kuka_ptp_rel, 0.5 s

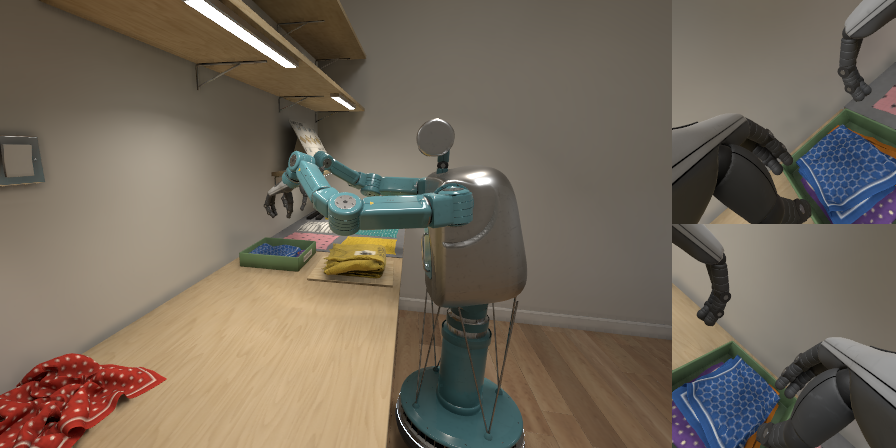R joints 101 19 -61 74 60 -79 43, 686 -66 988, 0 19 -98, 98 17 3, 42, tips 15 18 124, 21 75 125, 4 75 126. L joints 98 21 -56 77 57 -83 42, 685 85 988, 0 -19 -98, -99 14 -3, 41, tips 14 -18 124, 21 -75 125, 4 -75 126. Torso joints 170. Base. Camera 235 1200 1220, 21 -95 -22, -98 -22 1

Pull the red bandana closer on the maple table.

R: PTP_REL {A1 -0.03, A2 0.08, A3 0.03, A4 0.05, A5 0.03, A6 0.02, A7 -0.02}
R: GRIP(41.7)
L: PTP_REL {A1 0.03, A2 -0.07, A3 -0.03, A4 -0.04, A5 -0.03, A6 -0.02, A7 0.03}
L: GRIP(41.8)
SET_base({forward 0.0, left 77.4, turn_left 0.11})
